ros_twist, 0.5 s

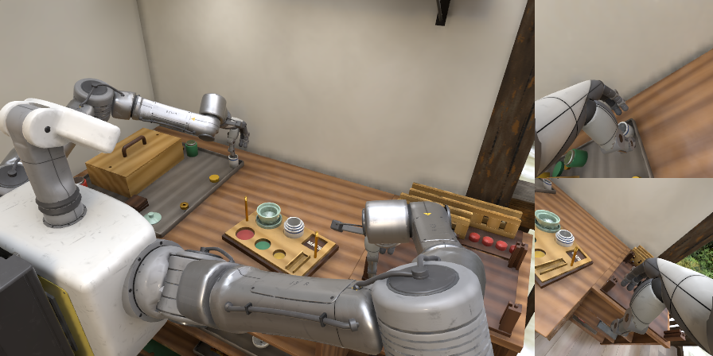R 447 -442 176, 0 0 -100, 100 9 0, 70, tips 12 8 134, 25 94 136, 6 94 135, -11 94 131. L 812 161 108, 2 0 -100, -100 -8 -2, 54, tips 13 -16 134, 25 -85 135, 7 -86 136, -11 -43 71. Base. Camera -247 -572 866, 71 41 -57, 49 -87 -2

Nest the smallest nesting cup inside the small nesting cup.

right_twist: {linear: {x: 0.000, y: 0.000, z: 0.000}, angular: {x: 0.00, y: 0.00, z: 0.00}}
right_gripper: {position: 0.070}
right_thumb: {thumb_x: 0.000, thumb_y: 0.000, thumb_z: 0.000}
right_index: {index_x: 0.000, index_y: 0.000, index_z: 0.000}
right_middle: {middle_x: 0.000, middle_y: 0.000, middle_z: 0.000}
right_ring: {ring_x: 0.000, ring_y: 0.000, ring_z: 0.000}
left_twist: {linear: {x: 0.043, y: 0.067, z: -0.053}, angular: {x: 0.00, y: 0.00, z: 0.00}}
left_gripper: {position: 0.054}
left_thumb: {thumb_x: 0.000, thumb_y: 0.000, thumb_z: 0.000}
left_index: {index_x: 0.000, index_y: 0.000, index_z: 0.000}
left_middle: {middle_x: 0.000, middle_y: 0.000, middle_z: 0.000}
left_ring: {ring_x: 0.000, ring_y: 0.000, ring_z: 0.000}
cmd_vel: {linear: {x: 0.000, y: 0.000}, angular: {z: 0.000}}
